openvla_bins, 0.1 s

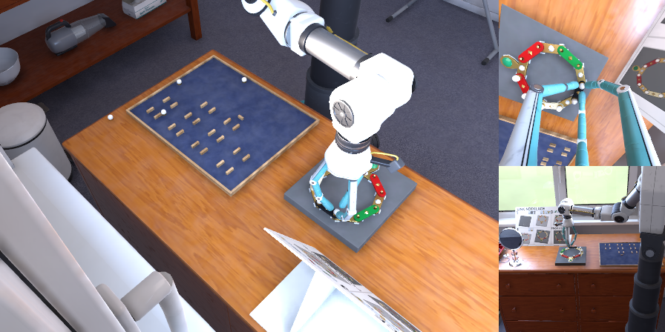R 182 87 931, 3 63 77, -76 52 -40, 14, tips 0 -14 199, 11 7 199, -12 7 199. Base. Camera 837, -3 -63 -78

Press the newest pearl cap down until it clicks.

128 128 128 128 128 128 26 128 127 128 130 129 128 127 129 128 128 128 128
